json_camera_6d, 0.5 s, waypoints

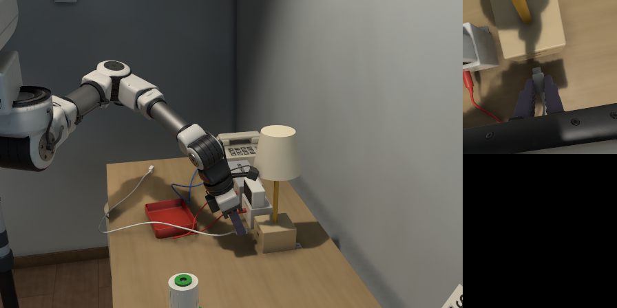R 20 181 1364, 35 83 44, 23 38 -90, 15. Base. Camera 1494, 0 -92 -38
{"arm": {"position": [0.020, 0.181, 1.364], "rotation": [0.909, -0.414, 0.054, 0.225, 0.377, -0.898], "gripper": 0.015}, "base": [0.000, 0.000, 0.000]}

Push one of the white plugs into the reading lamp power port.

{"arm": {"position": [0.036, 0.193, 1.369], "rotation": [0.906, -0.420, 0.053, 0.226, 0.374, -0.900], "gripper": 0.008}, "base": [0.000, 0.000, 0.000]}
